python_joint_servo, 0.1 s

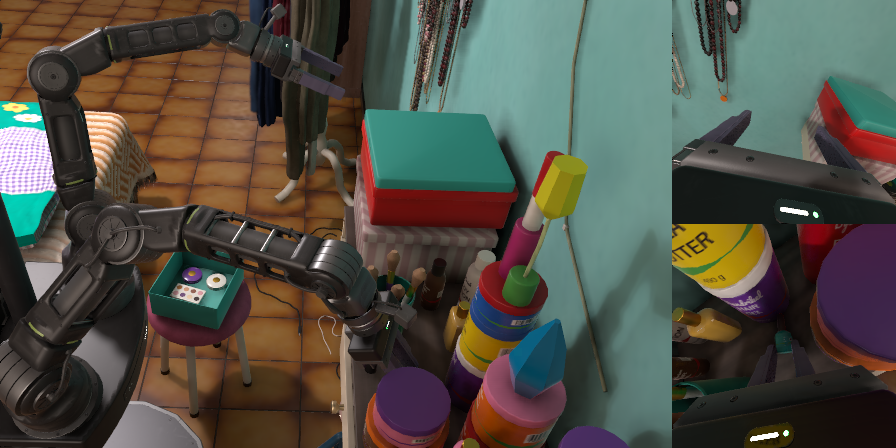R joints -53 53 -92 70 49 66 173, 685 -222 1149, 53 -3 -85, -29 -94 -15, 26. L joints 17 -16 2 95 15 33 147, 570 393 1339, 93 -3 -37, 0 -100 6, 109. Torso joints 531. Camera 487 -825 1982, 7 75 -65, 100 -2 8
right.servo_j([-0.923, 0.933, -1.604, 1.219, 0.863, 1.151, 3.014])
right.gripper.move(0.026)
left.servo_j([0.294, -0.272, 0.040, 1.653, 0.260, 0.573, 2.572])
left.gripper.move(0.109)
torso.move(0.531)

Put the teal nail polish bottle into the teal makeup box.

right.servo_j([-0.917, 0.934, -1.602, 1.212, 0.862, 1.154, 3.015])
right.gripper.move(0.001)
left.servo_j([0.295, -0.271, 0.041, 1.652, 0.259, 0.573, 2.573])
